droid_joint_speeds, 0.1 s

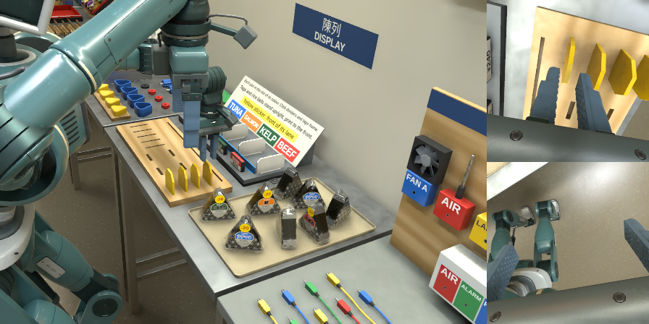R joints 165 58 -125 99 -49 116 -142, 324 -330 413, 0 0 -100, 0 -100 0, 110. L joints 83 31 -81 101 85 -96 -6, 449 102 101, 0 0 -100, -96 -26 0, 19. Torso joints 385. Base. Camera 229 -979 725, 24 83 -50, 97 -25 7

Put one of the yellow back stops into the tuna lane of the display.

[0.00, 0.00, 0.00, 0.00, 0.00, 0.00, 0.00, 0.00, -0.06, 0.01, -0.03, 0.00, -0.06, 0.05, 0.00, 0.83, -0.001, 0.000, 0.000, 0.00]
